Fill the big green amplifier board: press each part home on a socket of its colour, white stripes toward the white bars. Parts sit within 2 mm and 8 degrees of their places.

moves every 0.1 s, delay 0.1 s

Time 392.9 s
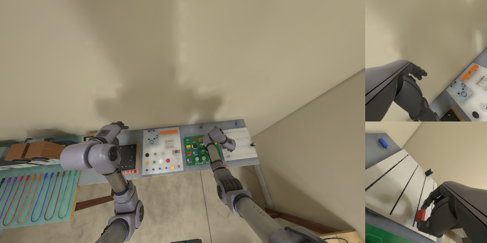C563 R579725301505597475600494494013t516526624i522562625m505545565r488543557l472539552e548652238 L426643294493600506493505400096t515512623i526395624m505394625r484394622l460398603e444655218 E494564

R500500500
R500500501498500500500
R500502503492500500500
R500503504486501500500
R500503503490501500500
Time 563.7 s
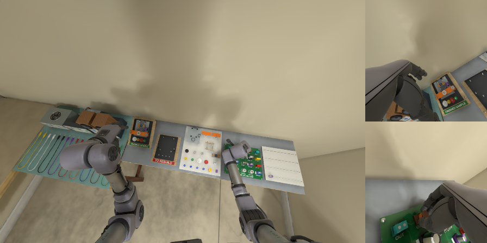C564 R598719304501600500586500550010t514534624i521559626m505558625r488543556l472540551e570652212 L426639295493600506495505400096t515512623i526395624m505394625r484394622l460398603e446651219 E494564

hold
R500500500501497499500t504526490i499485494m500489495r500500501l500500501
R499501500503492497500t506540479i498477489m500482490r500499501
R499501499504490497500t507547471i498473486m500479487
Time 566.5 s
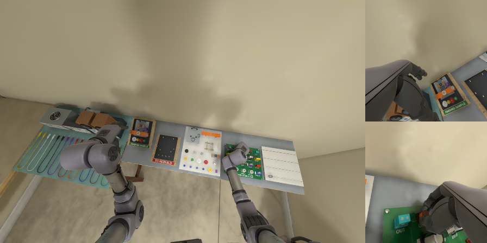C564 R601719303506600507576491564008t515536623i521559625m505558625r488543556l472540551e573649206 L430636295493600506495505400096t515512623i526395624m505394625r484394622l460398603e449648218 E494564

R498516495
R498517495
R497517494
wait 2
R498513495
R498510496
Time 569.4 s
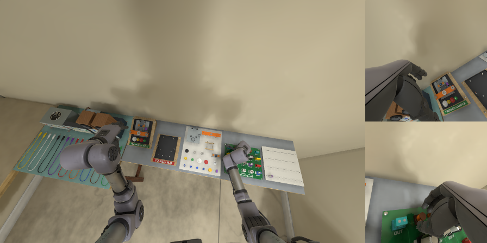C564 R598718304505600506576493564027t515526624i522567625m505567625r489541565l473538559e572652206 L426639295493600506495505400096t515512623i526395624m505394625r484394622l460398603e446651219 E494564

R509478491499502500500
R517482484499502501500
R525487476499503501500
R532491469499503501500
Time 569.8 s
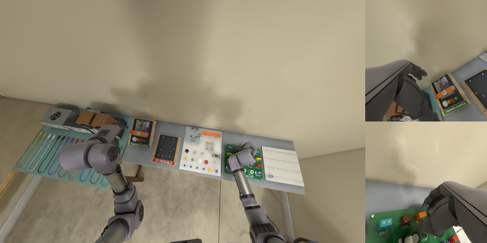C564 R606708297504600504578494562026t515526624i522567625m505567625r489540566l473538559e581649198 L427639295493600506495505400096t515512623i526395624m505394625r484394622l460398603e446651219 E494564

R535494466499503501500
R538496463499503501500
R539498462499503501500
R539500463499503501500
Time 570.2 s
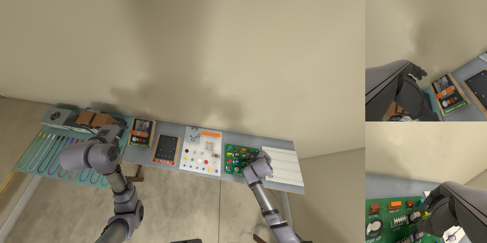C564 R623704282502600503581496559026t515526624i522567625m505567625r489540566l473538559e599638188 L430636295493600506495505400096t515512623i526395624m505394625r484394622l460398603e449648219 E494564

R539501463499503501500
R538502463499503501500
R535505466499503501500
R532507469499503501500
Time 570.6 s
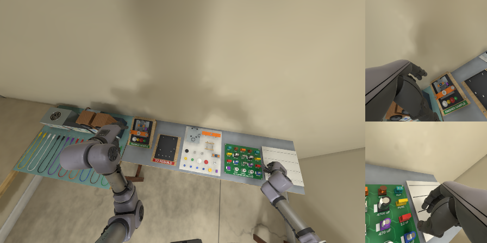C564 R642705264501600501584499554026t515526624i522567625m505567625r489540566l473538559e622615178 L430636295493600506495505400096t515512623i526395624m505394625r484394622l460398603e449648219 E494564

R525511475499503501500
R518515482
R510517490499502500500
R504517496
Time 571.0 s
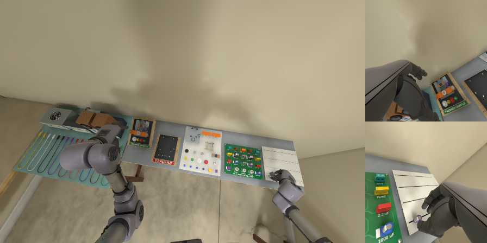C564 R650710256500600500585500552026t515526624i522567625m505567625r489540566l473538559e625612177 L430636295493600506495505400096t515512623i526395624m505394625r484394622l460398603e449648219 E494564

R501513499500500500500
hold
R500501500
hold
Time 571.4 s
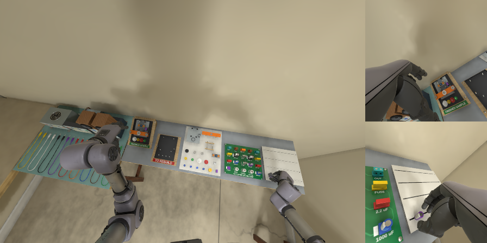C564 R647717256500600500586500552026t515526624i522567625m505567625r489540566l473538559e618619178 L427639295493600506495505400096t515512623i526395624m505394625r484394622l460398603e446651219 E494564

hold
R503501502
R505502504
R504507504
R502512501
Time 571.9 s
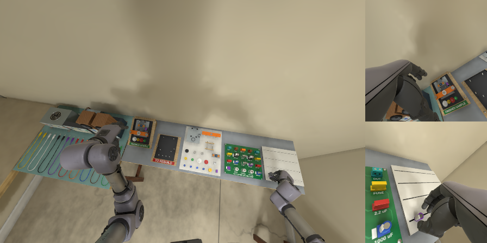C564 R651715256500600500586500551026t515526624i522567625m505567625r489540566l473538559e620618179 L430636295493600506495505400096t515512623i526395624m505394625r484394622l460398603e449648219 E494564

R500513500
R500511500
R500505500
hold
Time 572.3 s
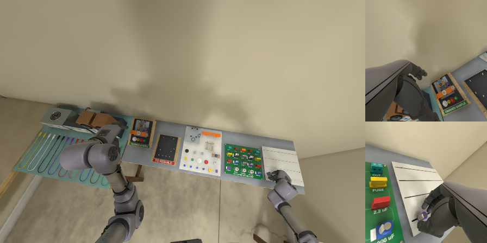C564 R649723258499600500586500552026t515526624i522567625m505567625r489540566l473538559e614625181 L426639295493600506495505400096t515512623i526395624m505394625r484394622l460398603e446651219 E494564

R500500500
hold
Rt500502500m500499501
Rt500505500i500497501m500496501
Rt500505500m500495500
Rt500505500i500495500m500494500
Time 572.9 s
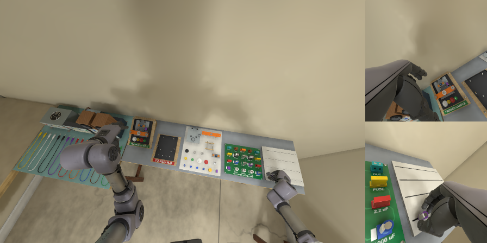C564 R652720257500600500586500551023t515528624i522567625m505566626r489540566l473538559e616622180 L430636295493600506495505400096t515512623i526395624m505394625r484394622l460398603e449648219 E494564

Rt500505500i499493500m500494500
Rt500504500i499494500m500495500
Rt500505500i499494500m500494500
Rt500503499i500497499m500498499
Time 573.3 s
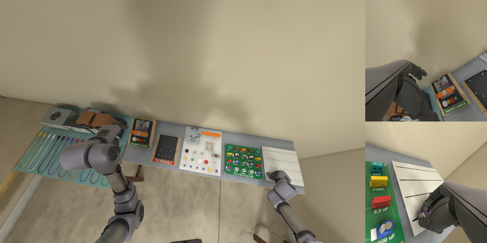C564 R652720257500600500586500551011t515533625i522560626m505559626r489540566l473538559e616622180 L430636295493600506495505400096t515512623i526395624m505394625r484394622l460398603e449648219 E494564

Rt501510497i500495498m500496498r500500498l500500499
Rt502517494i499493497m500493496r500500497l500500497
R500499500t502518493i499491497m500492496r500500497
R500493500t502518494i499490497m500491496r500500497l500500498
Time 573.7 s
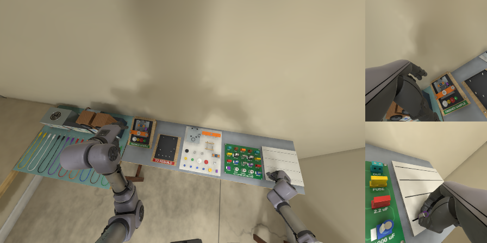C564 R652720256500600500586500551008t515535624i521559626m505557626r489540564l473538557e617622180 L430636295493600506495505400096t515512623i526395624m505394625r484394622l460398603e449648219 E494564

R500487500r500500497l500500498
R497482501i499489496r500500497l500500498
R493480502r500500497l500500498
R485483503
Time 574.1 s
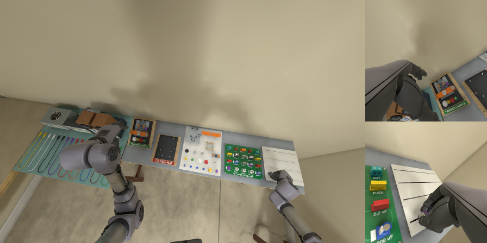C564 R651715257500600500586500551008t515535624i521559626m505557625r489540560l473538555e620618179 L430636295493600506495505400096t515512623i526395624m505394625r484394622l460398603e449648219 E494564

R476487504r500501497l500501498
R466492506
R460494508
R454496509i499490497r500501499l500501498
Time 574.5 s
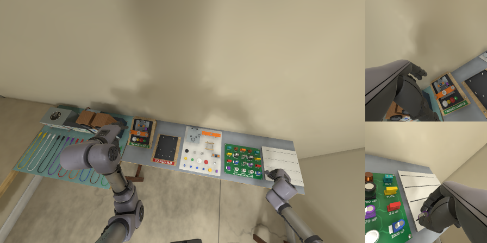C564 R639709259500600500586500551008t515535624i521558626m505557625r488541557l473539553e617620175 L430636295493600506495505400096t515512623i526395624m505394625r484394622l460398603e449648219 E494564

R451497510
R450499510500501500500
R451500510
R450500510
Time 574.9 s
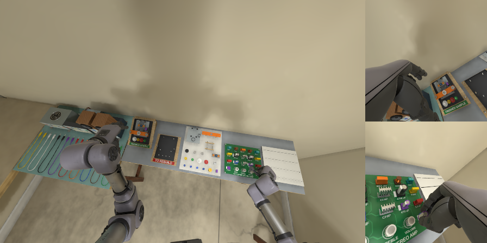C564 R614710264500600500586500551008t515535624i521559626m505557625r488542556l472539551e592637174 L427639295493600506495505400096t515512623i526395624m505394625r484394622l460398603e447651219 E494564

R451501510
R453502510
R456503509
R462504507
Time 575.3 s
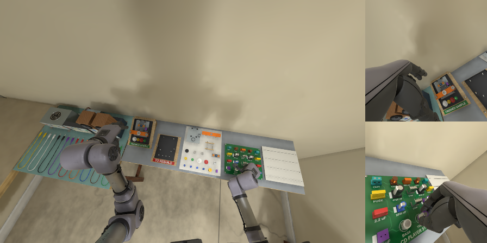C564 R599708267500600500586500550008t515535624i521559626m505557625r488542556l472539551e575641174 L430636295493600506495505400096t515512623i526395624m505394625r484394622l460398603e450648219 E494564

R470506505
R479509504
R486511503500500501500
R494512501
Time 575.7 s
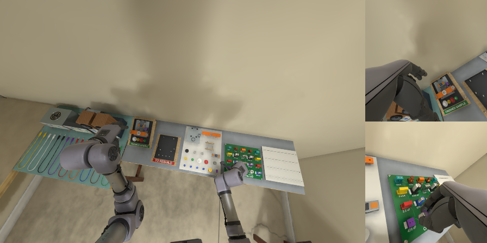C564 R581714270500600500586500551008t515535624i521559626m505557625r488542556l472539551e555647179 L426639295493600506495505400096t515512623i526395624m505394625r484394622l460398603e446651219 E494564

R499513500
R501508500
hold
hold
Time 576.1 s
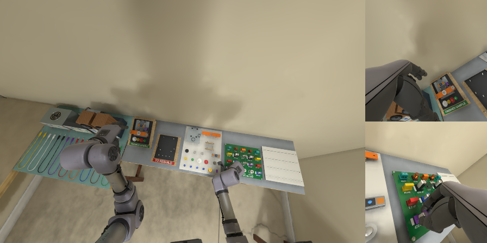C564 R583715270499600500586501550008t515535624i521559626m505557625r488542556l472539551e558644179 L430636295493600506495505400096t515512623i526395624m505394625r484394622l460398603e449648219 E494564

R499502498503495496500t502522491i499487495m500489495l500501500
R498503497506491493500t504538480i498478490m500482490r500500501l500500501
R497503497505494495500t508550466i498471484m500475484l500500501
Rt509549466i498471484m500474483r500501500
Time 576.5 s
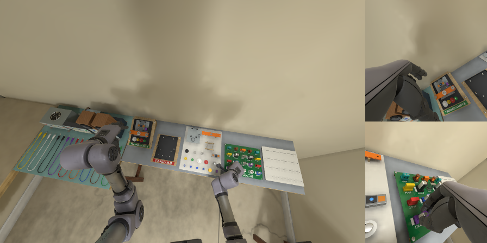C564 R583716269506600505582493557006t514537624i521558626m505557626r488542556l472540551e557643175 L430636294493600506495505400096t515512623i526395624m505394625r484394622l460398603e449648219 E494564

Rt510549466i498470484m500473482l500501500
Rt512548466m500472482l500501499
Rm500471481
R500500501500503499500t514544473i498475488m500474484r500500499
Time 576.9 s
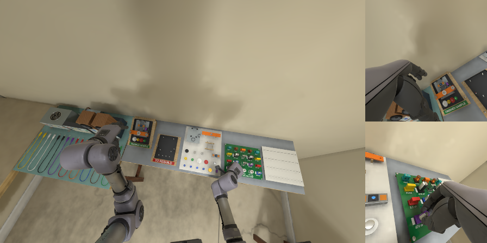C564 R583716269506600506582491557005t509538623i521556625m505558626r488543556l472540551e557643175 L430636295493600506495505400096t515512623i526395624m505394625r484394622l460398603e449648219 E494564

R499500502500506498500t514538479i498479490m500477486
R499501502t513537480i498480490m500477487
R500503500
R500503499
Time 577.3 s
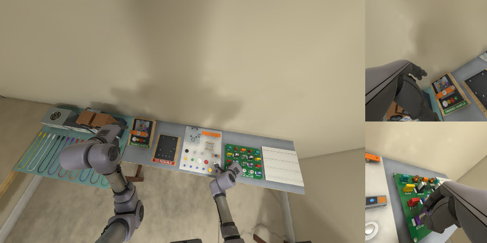C564 R579719271508599506584490553006t513537624i521558626m505557626r488543555l472541551e553646178 L426639295493600506495505400096t515512623i526395624m505394625r484394622l460398603e446651219 E494564

R499504499t508539478i498476488m500480488
R499506500t507541476i498474487m500479487
R499508499t508544472i498471485m500476485
R499511498t509548467i497469483m500474483
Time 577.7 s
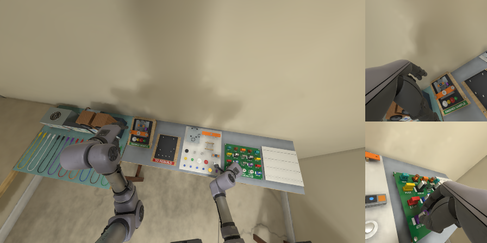C564 R583717270509599506584489553006t515537624i521559626m505556625r488543555l472541551e556643177 L430636295493600506495505400096t515512623i526395624m505394625r484394622l460398603e449648219 E494564

R499513498t508549465i498470484
R498513497499501500500
hold
hold
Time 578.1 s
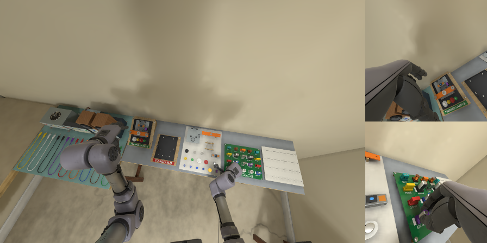C564 R583717270509599506584489553005t514539623i521559626m505557625r488543555l472541551e555643177 L430636295493600506495505400096t515512623i526395624m505394625r484394622l460398603e449648218 E494564

hold
R500509498
R500506498
R500503498
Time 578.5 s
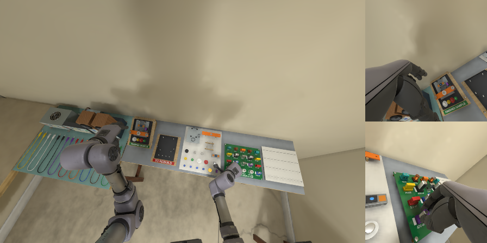C564 R582717270510599506585489552005t514539623i522560626m505558626r488543555l472541551e555643177 L430636295493600506495505400096t515512623i526395624m505394625r484394622l460398603e449648218 E494564

R500500499
R500498500
R500495500
hold
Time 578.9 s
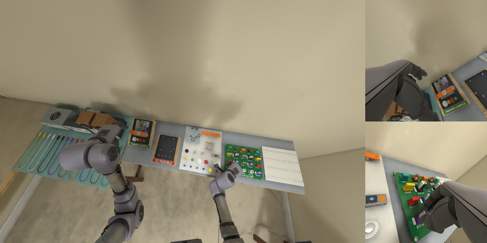C564 R582717269509599505585489552005t513539623i522559626m505558626r488543555l472541551e555643177 L430635295493600506495505400096t515512623i526395624m505394625r484394622l460398603e449648219 E494564

hold
hold
R500500500503499496500
R499500499505499493500
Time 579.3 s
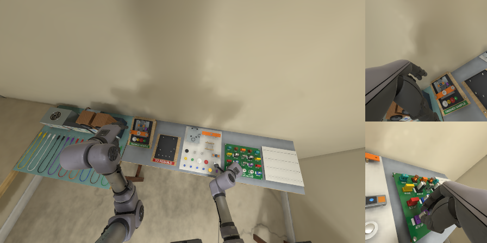C564 R583715270510599506584488552005t513539623i522559626m505558626r488543555l472541551e555643176 L430635295493600506495505400096t515512623i526395624m505394625r484394622l460398603e449648219 E494564

R498501498503499495500t511547467m500471481
hold
hold
hold
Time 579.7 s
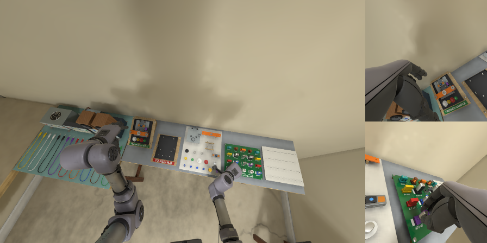C564 R579719270516598510583481553005t513539623i522559626m505558626r488543555l472541551e551646177 L427639295493600506495505400096t515512623i526395624m505394625r484394622l460398603e446651219 E494564

R500501500500502501500
R500502500500504501500
R500503500
R500504500
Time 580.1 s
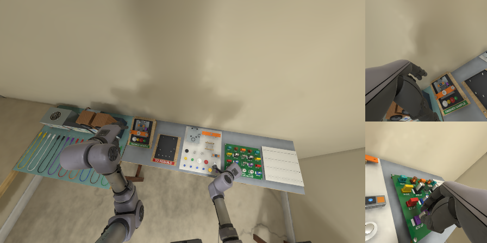C564 R582716269515598510585482550005t513539623i522559626m505558626r488543555l472541551e554643176 L430636295493600506495505400096t515512623i526395624m505394625r484394622l460398603e449648219 E494564

R500504500
R499504499
R499506499
R499508498
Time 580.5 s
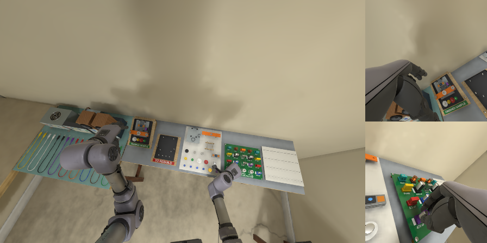C564 R582717269516598510585482550005t513539623i522559626m505558626r488543555l472541551e554643177 L430636295493600506495505400096t515512623i526395624m505394625r484394622l460398603e449648219 E494564

R499510497
R499512497
R499511497
R499509497
